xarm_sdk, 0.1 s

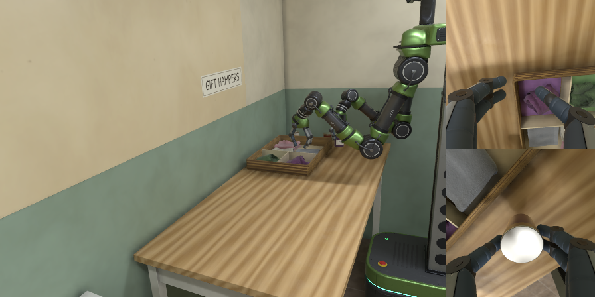R 426 -54 916, 0 0 -100, -63 -78 0, 46, tips 0 -31 144, 12 31 146, -12 32 146. L 546 297 967, 0 1 -100, 98 -21 0, 43, tips 0 31 145, 12 -29 147, -12 -29 147. Base. Camera 50 1968 1500, 47 -83 -29, -88 -47 -8
right.set_servo_cartesian([425.8, -54.1, 916.1, -180.0, 0.1, -39.1])
right.set_gripper_position(307)
right.move_thumb(0.0, -31.2, 144.5)
right.move_index(11.5, 31.4, 146.5)
right.move_middle(-11.5, 31.5, 146.4)
left.set_servo_cartesian([545.9, 297.2, 967.5, -179.8, -0.3, 78.1])
left.set_gripper_position(289)
left.move_thumb(0.0, 30.6, 145.4)
left.move_index(11.5, -29.4, 147.0)
left.move_middle(-11.5, -29.2, 146.9)
base.move(0.0, 0.0, 0.0)

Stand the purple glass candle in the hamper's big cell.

right.set_servo_cartesian([455.7, -68.8, 931.5, -180.1, 0.1, -43.6])
right.set_gripper_position(209)
right.move_thumb(0.0, -9.8, 138.7)
right.move_index(11.5, 13.1, 142.4)
right.move_middle(-11.5, 13.1, 142.0)
left.set_servo_cartesian([546.1, 297.3, 967.4, -179.8, -0.3, 78.1])
left.set_gripper_position(286)
left.move_thumb(0.0, 30.7, 145.3)
left.move_index(11.5, -29.3, 147.1)
left.move_middle(-11.5, -28.9, 146.9)
base.move(-0.2, 0.2, 0.0)
